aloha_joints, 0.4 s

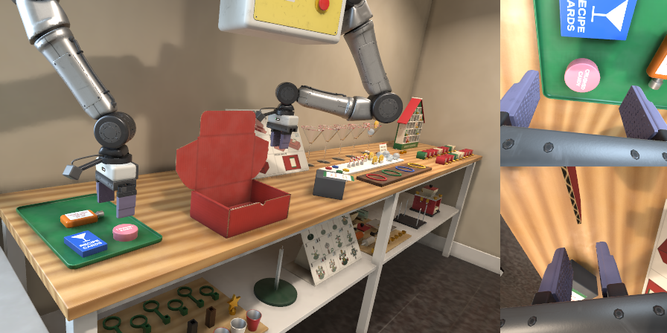R joints -18 32 -57 133 1 -97 -44, 103 -119 1053, 0 0 -100, 96 29 0, 30. L joints -21 73 -86 105 -30 -35 41, -90 437 955, 0 0 -100, 96 29 0, 92. Torso joints 760. Base. Camera -892 542 1281, 84 -47 -26, -46 -88 11
[-0.371, 1.276, -1.495, 1.840, -0.530, -0.618, 0.717, 0.98, -0.321, 0.558, -0.992, 2.327, 0.014, -1.692, -0.772, 0.32, 0.760, 0.000, 0.000, 0.000]

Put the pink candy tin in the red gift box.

[-0.351, 1.235, -1.495, 1.809, -0.496, -0.618, 0.685, 0.81, -0.321, 0.560, -0.991, 2.329, 0.015, -1.693, -0.772, 0.32, 0.760, 0.000, 0.000, 0.000]
